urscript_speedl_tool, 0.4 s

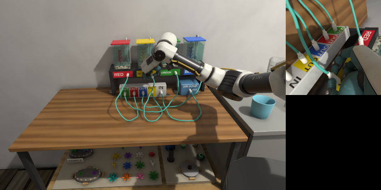R 35 353 846, 19 79 58, -96 26 -4, 1, tips 19 35 106, 22 56 107, 7 45 63, -11 44 55, -22 42 50. Base. Camera 466, -2 48 88, 100 4 0

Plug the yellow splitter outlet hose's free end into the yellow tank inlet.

speedl(in_tool([0.000, 0.000, 0.000, 0.00, 0.00, 0.00]), a=5)
rq_move(255)
set_thumb([0.002, 0.016, -0.010])
set_index([0.002, -0.012, -0.010])
set_middle([0.000, 0.000, 0.000])
set_ring([0.000, 0.000, 0.000])
set_little([0.000, 0.000, 0.000])
set_base([0.000, 0.000, 0.000])
